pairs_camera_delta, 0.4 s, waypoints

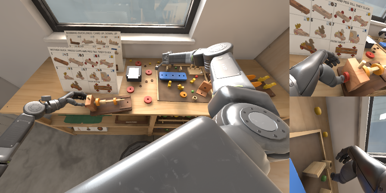R 229 -303 844, 63 15 76, -32 -85 43, 45, tips 15 17 125, 21 77 125, 4 76 125, -12 77 122, -28 79 109. L -378 25 621, 73 27 63, 16 82 -54, 40, tips 15 -19 124, 21 -75 125, 4 -75 125, -12 -75 122, -27 -77 110. Base. Head -27 55. Camera 602, 1 -55 -83

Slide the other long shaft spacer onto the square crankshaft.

R: position x=+0 y=+13 z=+20 rotation rx=+0.1 ry=-0.2 rz=+0.0 thumb thumb_x=+0 thumb_y=+0 thumb_z=+0 index index_x=+0 index_y=+0 index_z=+0 middle middle_x=+0 middle_y=+0 middle_z=+0 ring ring_x=+0 ring_y=+1 ring_z=+0 little little_x=+0 little_y=+0 little_z=+0 | L: position x=+1 y=+0 z=+1 rotation rx=+0.1 ry=-0.3 rz=+0.6 grip=+1 thumb thumb_x=+2 thumb_y=+0 thumb_z=+0 index index_x=+1 index_y=+0 index_z=+0 middle middle_x=+0 middle_y=+0 middle_z=+0 ring ring_x=+0 ring_y=-1 ring_z=+0 little little_x=+0 little_y=+0 little_z=+0 | base forward=+0 left=+0 turn_left=+0.0 | head pan=-0.1 tilt=+0.0
